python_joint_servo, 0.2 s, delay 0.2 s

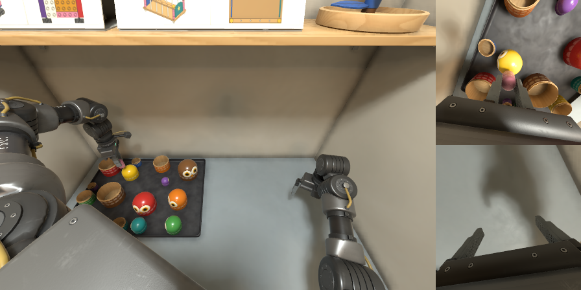R joints 37 -10 -9 71 -6 -109 19, 612 -116 101, 0 0 -100, 0 -100 0, 110. L joints 89 79 -116 69 -64 10 38, 369 714 121, 0 -1 -100, -70 -71 0, 27. Torso joints 791. Base. Head 29 43. Camera 123 41 734, 64 35 -68, 48 -88 0
right.servo_j([0.646, -0.168, -0.164, 1.235, -0.103, -1.901, 0.329])
right.gripper.move(0.110)
left.servo_j([1.553, 1.376, -2.031, 1.202, -1.121, 0.167, 0.655])
left.gripper.move(0.027)
torso.move(0.791)
base.move(0.000, 0.000, 0.000)
head.move(0.499, 0.750)

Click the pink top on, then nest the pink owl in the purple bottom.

right.servo_j([0.646, -0.167, -0.164, 1.227, -0.103, -1.893, 0.329])
left.servo_j([1.479, 1.501, -1.991, 1.166, -1.092, 0.185, 0.808])
left.gripper.move(0.000)
torso.move(0.795)
